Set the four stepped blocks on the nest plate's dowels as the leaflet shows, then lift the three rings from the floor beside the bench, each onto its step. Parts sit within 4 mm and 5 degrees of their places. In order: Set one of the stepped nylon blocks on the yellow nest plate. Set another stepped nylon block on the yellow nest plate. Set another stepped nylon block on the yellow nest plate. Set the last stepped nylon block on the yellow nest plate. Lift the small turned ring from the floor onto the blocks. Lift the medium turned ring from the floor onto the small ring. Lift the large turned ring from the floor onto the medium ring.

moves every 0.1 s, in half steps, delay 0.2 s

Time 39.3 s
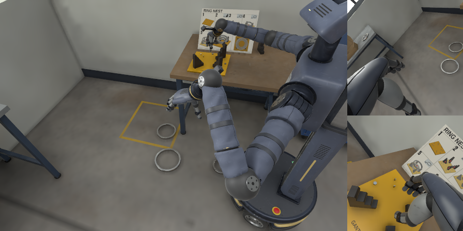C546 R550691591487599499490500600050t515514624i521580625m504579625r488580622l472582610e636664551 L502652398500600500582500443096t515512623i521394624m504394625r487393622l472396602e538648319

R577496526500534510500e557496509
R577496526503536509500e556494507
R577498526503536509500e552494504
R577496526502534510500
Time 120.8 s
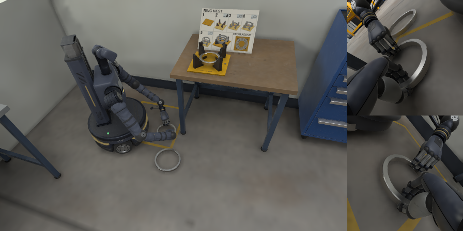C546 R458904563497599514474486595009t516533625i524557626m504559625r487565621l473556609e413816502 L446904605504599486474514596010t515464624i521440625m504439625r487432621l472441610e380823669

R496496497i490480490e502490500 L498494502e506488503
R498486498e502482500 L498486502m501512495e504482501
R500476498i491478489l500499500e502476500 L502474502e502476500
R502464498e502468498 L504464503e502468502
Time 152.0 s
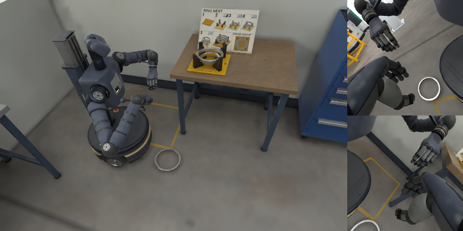C546 R433753513502599514513486598039t515520625i521574626m504574625r487575621l473576609e394743422 L440753567498599486513514598039t515481624i521426626m504426626r488426621l472424610e428743665

R500544500e502544500 L500544500e500544500
R500544502e502544500 L500544500e500544500
R500544500e500544500 L500544500e500544500
R500544500e500544500 L500544500e500544500
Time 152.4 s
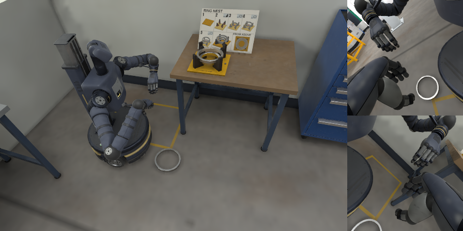C546 R432763513502599514513486598039t515520625i521574626m504574625r487575621l473576609e394752422 L440763567498599486513514598039t515481624i521426626m504426626r488426621l472424610e428753665

R500544500e500544500 L500544500e500544500
R500542500e502544500 L500542500e500544500
R500540500e502544500 L500540500e502544498
R500536500e504542501 L500536500e504542499
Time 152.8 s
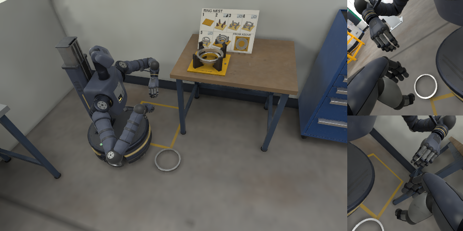C546 R433772513502599514513486598039t515520625i521574626m504574625r487575621l473576609e394762422 L440772567498599486513514598039t515481624i521426626m504426626r488426621l472424610e428763666

R500530500e506536501 L500530500e504536499
R500524500e504528501 L500524500e502528498
R500518500e500518500 L500518500e500518500
R500510500e500510500 L500510500e498510500
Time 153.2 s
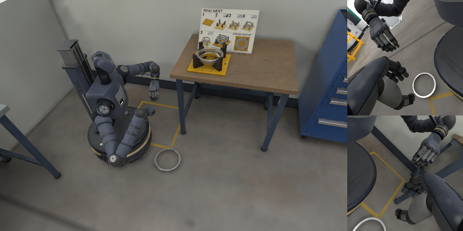C546 R433780513502599514513486598039t515520625i521574626m504574625r487575621l473576609e395771422 L440780567498599486513514598039t515481624i521426626m504426626r488426621l472424610e428771665

hold
R500502500
hold
hold
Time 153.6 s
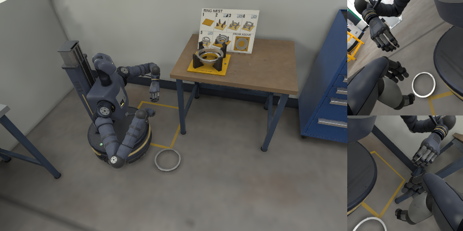C546 R433783513502599514513486598039t515520625i521574626m504574625r487575621l473576609e395774422 L440783567498599486513514598039t515481624i521426626m504426626r488426621l472424610e428774665

R503516494 L503518494
R508536485 L506536487
R514558476500498500500 L512556478500498500500
R517572470 L515572470
R520586465500498500500 L518586464500498500500
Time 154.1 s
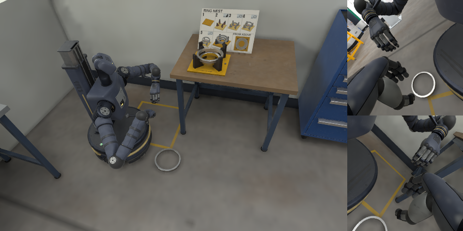C546 R433786512502599514513486598039t515520625i521574626m504574625r487575621l473576609e392775421 L440786566498599486513514598039t515481624i521426626m504426626r488426621l472424610e428776664

R522592463500498500500 L518592462
R524594461500498500500 L518594462500498498500
R524594461 L518594462
R522594461500498500500 L518594462498496500500
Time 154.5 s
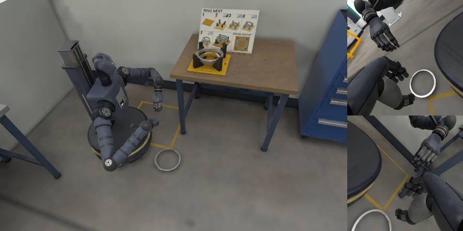C546 R438804505501599514511486598039t515520625i521574626m504574625r487575621l473576609e383778420 L444804558498599486512514598039t515481624i521426626m504426626r488426621l472424610e427785659

R522594463 L518594462
R522594463498498500500 L518594462500498498500
R522594463498498500500 L520594463500498498500
R522594461500498498500 L520594463
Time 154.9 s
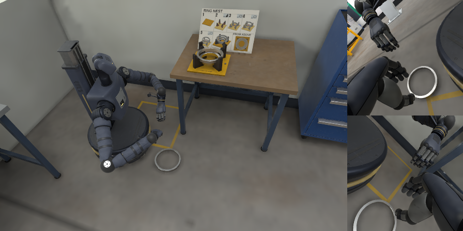C546 R443825496501599514510486598039t515520625i521574626m504574625r487575621l473576609e378783421 L448825550498599486510514599039t515481624i521426626m504426626r488426621l472424610e426795652

R522594463500498498500 L518594462500498500500
R522594463 L518594462500496498500
R522594463498498500500e517530523 L518594464
R520596465 L517594466
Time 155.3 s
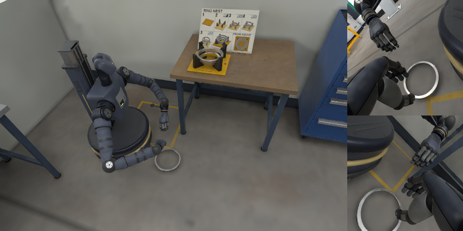C546 R448846488501599515508485599039t515520625i521574626m504574625r487575621l473576609e378790425 L452846542498599487509514599039t515481624i521426626m504426626r488426621l472424610e424804643

R521594467500498500500 L517596468498498500500
R518596473 L514596472
R516596476498498498500 L512598476500498500500
R509592483 L509590483
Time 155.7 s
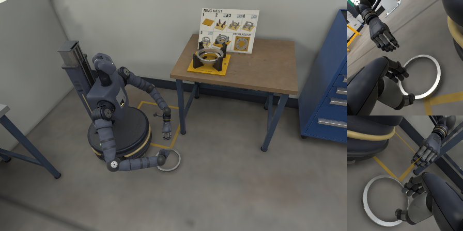C546 R452867480500599515507485599039t515520625i521574626m504574625r487575621l473576609e382798431 L456867534499599486507514599039t515481624i521426626m504426626r488426621l472424610e423811632

R506580489 L504580490
R503560494 L503562496
R502540498 L502540500
R500520500 L500518500
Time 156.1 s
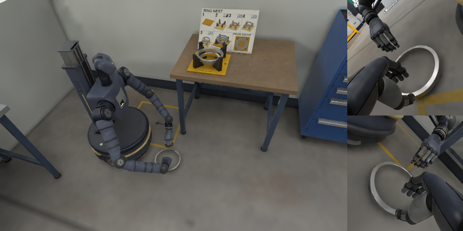C546 R454887476501599515506485599039t515520625i521574626m504574625r487575621l473576609e388806441 L458887530498599486506514599039t515481624i521426626m504426626r488426621l472424610e421816621

L500506500
R500500500 L500500500
hold
R500502500 L500502500
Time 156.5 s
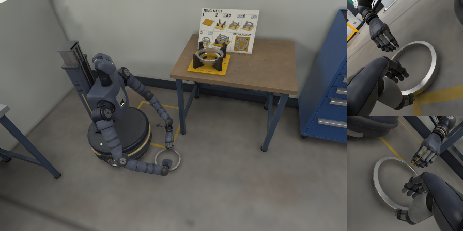C546 R455892476501599514506486599039t515520625i521574626m504574625r487575621l473576609e390808444 L458892530499599486506514599039t515481624i521426626m504426626r488426621l472424610e420817618

R500516500 L500516500
R502530500 L500530498
R502536500 L500536500500498498500
R500534500 L500532500
R500530500 L500528500
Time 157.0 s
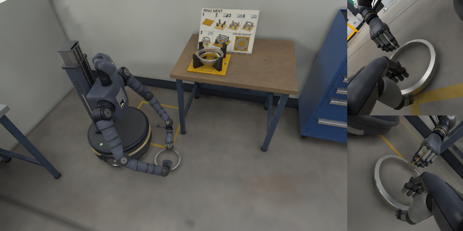C546 R455896476501599514506486599039t515520625i521574626m504574625r487575621l473576609e391809446 L458896530499599486506514599039t515481624i521426626m504426626r488426621l472424610e419818616

R500524500 L502524498
R500514500 L500514500
hold
L500500500
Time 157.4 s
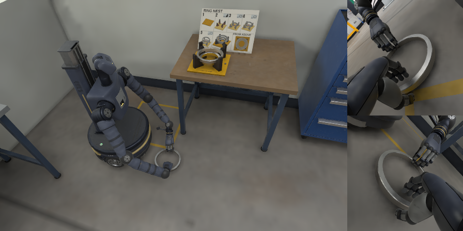C546 R455902476501599514506486599039t515520625i521574626m504574625r487575621l473576609e395811452 L458902530500599486506514599039t515481624i521426626m504426626r488426621l472424610e418819612

hold
Rt500505500i500495500m500497501r500496500l500496500 Lt500496500i500505500m500505500r500504500l500503500
R500502500t500506500m500496501l500495500 L500502500t500495500i500506500m500506500r500505500
Rt500506500i500495500m500495500r500496500 Lt500495500i500506500m500506500l500504500
R500502500t500505500i500494500m500494500r500496500l500495500 L500502500t500496500i500506500m500506500r500505500l500504500
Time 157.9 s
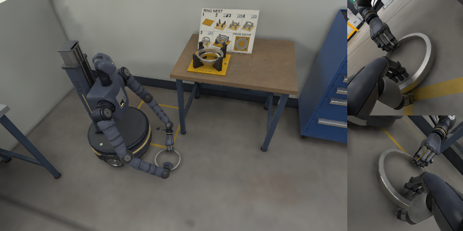C546 R455903476501599514506486599037t515521625i521573626m504573625r487574621l473576609e396811452 L458903530500599486506514599038t515480624i521427626m504427626r488427621l472425610e418819612

R500502500t500505500i500495500m500494500r500496500l500495500 L500502500t500496500i500506500m500506500r500505500l500504500
R500504500t500505500i500494500m500495500r500496500l500495500 L500504500t500496500i500506500m500506500r500505500l500505500
Rt500505500i500494500m500494500r500496500l500495500 Lt500496500i500506500m500506500r500505500l500505500
R500504500t500505500i500494500m500494500r500496500l500495500 L500504500t500495500i500506500m500506500r500499500l500506500
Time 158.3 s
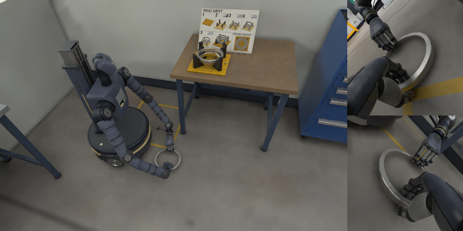C546 R455904476501599514506486599023t515528625i521566626m504566626r487568621l473569609e396811453 L458903530500599486506514599024t515474624i521435626m504435626r488433621l472430610e418819611

Rt500506500i500494500m500494500r500496500l500495500 Lt500495500i500507500m500501500l500506500
Rt499506499i500498499m500499499r500501500l500495500 Lt500495500i500501499m500500499l500506500
Rt499503499i500498499m501498499r501500500l500494500 Lt500495500l500506500
Rt501516495i499492497m501495498r501499500l500493500 Lt501493498i499508497m500505498r500501500l500509500
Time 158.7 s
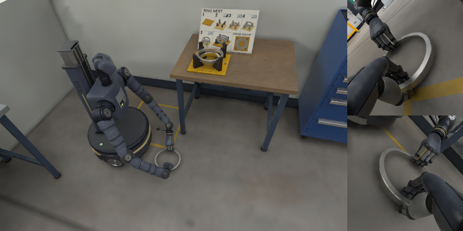C546 R455904476501599514506486599014t516531625i521560626m504561626r487565621l472564609e397811453 L458904529500599486506514599015t515470625i521441626m504440626r488435622l472436610e418819610

Rt503528488i499484494m501490496r500497499 Lt502481493i499516495m500509497r500503499l500507500
Rt504538481i499480492m500489495r500496499 L499504504t504469485i498522492m501512495r500504499
Rr500496499l500497499 Lt504465482i498523490m501511495r500504499l501502499
R498504500499502504500t504536482i497481492 Lm501511495
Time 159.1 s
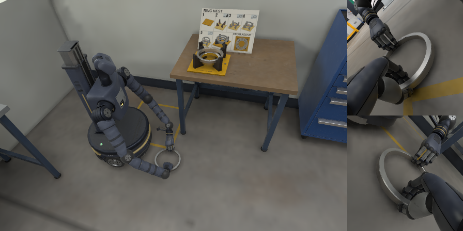C546 R455904476502599514505486599010t516533625i521558625m504559625r488564621l472558610e396811453 L458904529500599486506514599011t515467625i521442626m504441625r488434621l472444610e418820610

R498500500e508492501 L501500504t504466483r500503499e506492499
R498492500r500496499l500499500e508484501 L497492504e504484499
R500480500m501489495l502499500e506476503 L497480504t502467484i496522490l500502500e502476500
R502466498e504468501 L500464502e502468502
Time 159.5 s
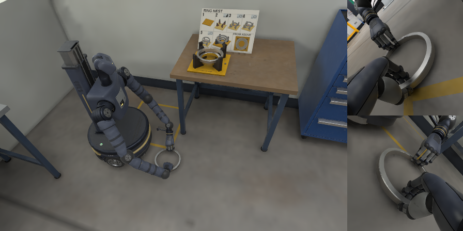C546 R455904476501599514506486599009t515534624i520558625m503559625r488564621l472556609e397811453 L458904529500599486506514599009t517466624i524443626m505441625r488436621l473445609e418819610

R505452495e501458496 L504452499e502460502
R503440496e492454487 L504442501e503456509
R503436496i501480491r501495498l499500500e487452482 L502434500e504454515
R503440496e490454486 L502440498e504454511
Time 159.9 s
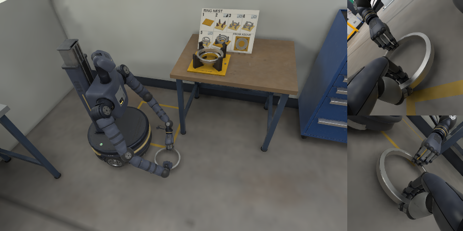C546 R454900476500599514505486599009t515535624i519558625m503560626r487564622l473555609e397804454 L458900530500599486506514599009t515466624i520442626m505441626r487436621l473447609e418813610

R503446494e495456491 L502448498e503456505
R503450496e497456495 L502450500e502458502
R503450496e499456496 L502452500e502458502
R503450496e499456496 L504452501e501458504
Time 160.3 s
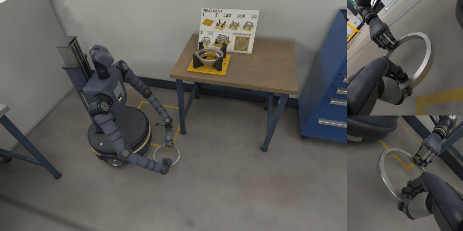C546 R454887476500599514506486599009t516535624i523558626m504559626r488564621l472555609e396795452 L458887530499599486506514599009t515466624i519442626m505441626r487436621l473447609e418803612

R503452496t504534483l501499500e500458498 L504452501e502458502
R503450496e499456496 L502452500e501458504
R503452496e499456496 L502454500e500458502
R503450496e499456496 L502450500e501458504
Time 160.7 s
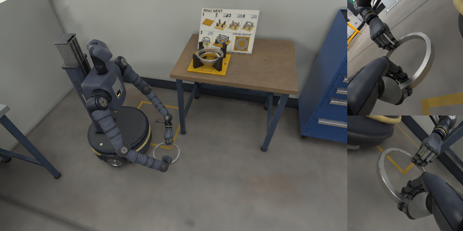C546 R454878476500599514506486599009t516535624i523558626m504559626r488564621l472555609e396785452 L458878530500599486506514599009t515466624i519442626m505441626r487436621l473447609e418794612

R503452496e500456498 L502452500e502458502
R503450496e499456496 L502450500e501458504
R503452496e499456496 L502452500e502458502
R503450496e499456496 L502452500e501458504
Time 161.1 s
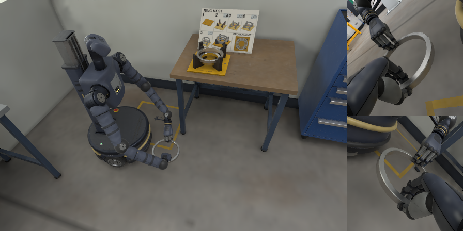C546 R454869476500599514506486599009t516535624i523558626m504559626r488564621l473554609e396776452 L458869530499599486506514599009t515466624i519442626m505441626r487436621l473447609e418785612

R503452496e499458496 L502454500e502458502
R503450496e499458496 L502452500e501458504
R503450496e499456496 L502452500e500458502
R503448496e497456493 L502450502e501458504
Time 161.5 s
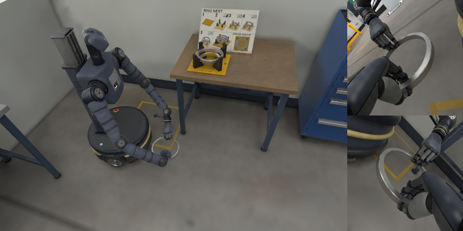C546 R455860476500599514506486599009t516535624i523558626m504559626r488564621l473554609e396767452 L458860530499599486506514599009t515466624i519442626m505441626r487436621l473447609e418776612

R503450496e497456493 L502452502e501458504
R501452496e499456496 L502452500t502467484i500523490r501504499e501458504
R501452496l501500500e498456498 L502454500e500458502
R503450496e499456496 L502452500e502458502
